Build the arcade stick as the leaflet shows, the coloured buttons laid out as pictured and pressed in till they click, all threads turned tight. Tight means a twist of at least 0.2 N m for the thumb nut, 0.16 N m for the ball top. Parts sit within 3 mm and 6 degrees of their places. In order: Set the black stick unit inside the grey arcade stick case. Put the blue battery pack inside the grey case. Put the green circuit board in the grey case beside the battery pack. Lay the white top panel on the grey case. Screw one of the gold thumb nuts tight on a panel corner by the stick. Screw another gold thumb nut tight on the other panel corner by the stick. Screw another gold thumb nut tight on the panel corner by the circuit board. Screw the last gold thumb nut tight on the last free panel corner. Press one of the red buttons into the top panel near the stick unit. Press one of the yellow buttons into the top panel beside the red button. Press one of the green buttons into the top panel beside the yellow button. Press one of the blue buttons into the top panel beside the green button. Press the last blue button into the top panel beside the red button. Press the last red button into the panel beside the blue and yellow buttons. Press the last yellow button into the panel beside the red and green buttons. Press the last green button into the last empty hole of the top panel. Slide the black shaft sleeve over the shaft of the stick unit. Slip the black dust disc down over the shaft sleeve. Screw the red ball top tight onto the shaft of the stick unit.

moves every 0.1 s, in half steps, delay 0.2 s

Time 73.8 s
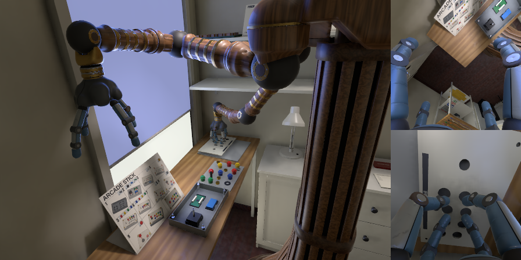C523 R534702663500600500457500590043t500469679i531500679m500531679r469500679e569616566 L428566408500600500547500588195t500610679i610500679m500390679r390500679e483507495

R500496493
hold
hold
hold
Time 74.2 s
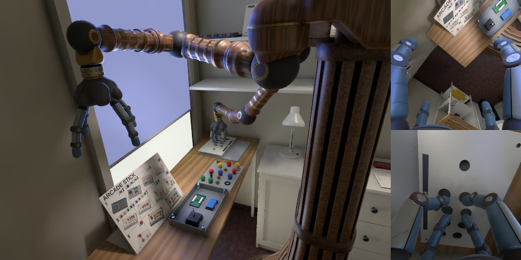C523 R534702662500600500457500590043t500469679i531500679m500531679r469500679e569616565 L428566408500600500547500588195t500610679i610500679m500390679r390500679e483507495

hold
R502512496
R502526496
R502530496
R502524499
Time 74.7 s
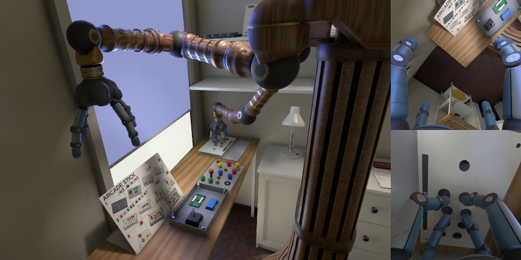C523 R534703662500600500457500590043t500469679i531500679m500531679r469500679e569616565 L428566408500600500547500588195t500610679i610500679m500390679r390500679e483507495

R502514499
R502504496
Rr497501501
Rt500503500i498499500m500497500r501501501
